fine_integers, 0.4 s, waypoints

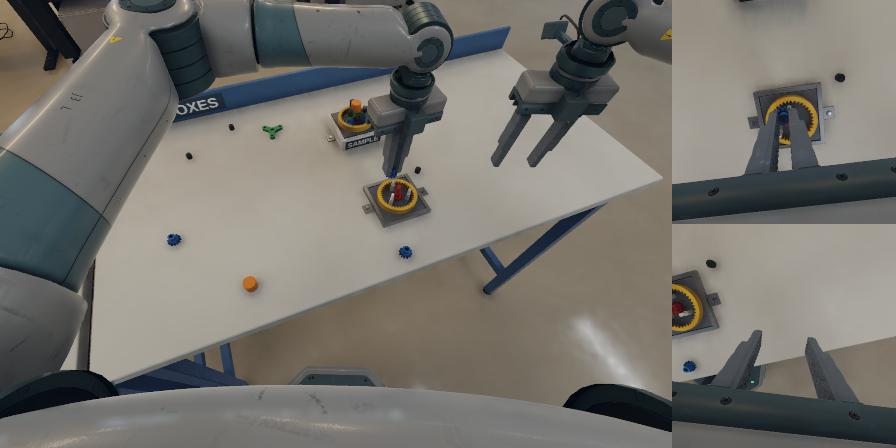R 556 -340 137, 0 0 -100, 0 -100 0, 60. L 577 -111 87, 0 1 -100, 37 -93 -1, 13. Base. Camera 126 -2 565, 54 1 -84, 2 -100 0
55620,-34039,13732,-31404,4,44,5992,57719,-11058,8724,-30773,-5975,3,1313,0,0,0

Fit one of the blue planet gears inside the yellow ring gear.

55644,-33978,13771,-31395,5,52,5992,57429,-12132,8161,-30834,-5967,-1,0,-1,-3,0
